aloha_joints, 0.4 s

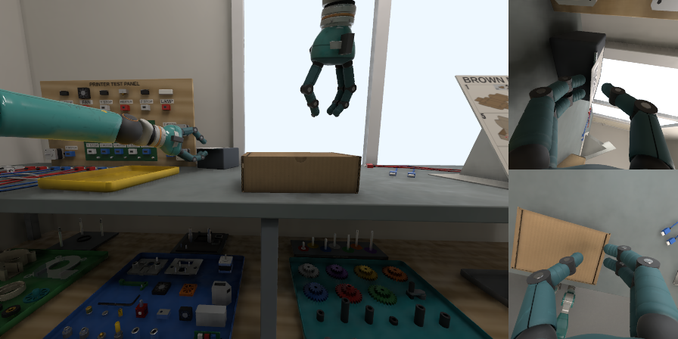R joints 140 60 -86 84 -83 87 -54, 631 -138 970, 30 0 -95, 30 -95 10, 29, tips 0 -24 145, 12 23 147, -12 23 147. L joints 95 59 -59 60 -42 15 -56, 841 205 879, 81 -55 -21, 20 -7 98, 23, tips 0 21 145, 12 -19 146, -12 -19 146. Torso joints 315. Base. Head 2 8. Camera 180 3 896, 99 3 -14, 3 -100 0
[1.656, 1.034, -1.031, 1.051, -0.729, 0.256, -0.980, 0.18, 0.000, 0.021, 0.145, 0.012, -0.019, 0.146, -0.012, -0.019, 0.146, 2.449, 1.049, -1.498, 1.469, -1.441, 1.512, -0.945, 0.23, 0.000, -0.024, 0.145, 0.012, 0.023, 0.147, -0.012, 0.023, 0.147, 0.315, 0.000, 0.000, 0.000, 0.035, 0.140]

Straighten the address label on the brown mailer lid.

[1.656, 1.034, -1.030, 1.051, -0.729, 0.256, -0.980, 0.07, 0.000, 0.014, 0.145, 0.012, -0.011, 0.146, -0.012, -0.012, 0.146, 2.449, 1.048, -1.498, 1.469, -1.441, 1.512, -0.945, 0.23, 0.000, -0.024, 0.145, 0.012, 0.022, 0.146, -0.012, 0.023, 0.147, 0.315, 0.000, 0.000, 0.000, 0.034, 0.139]
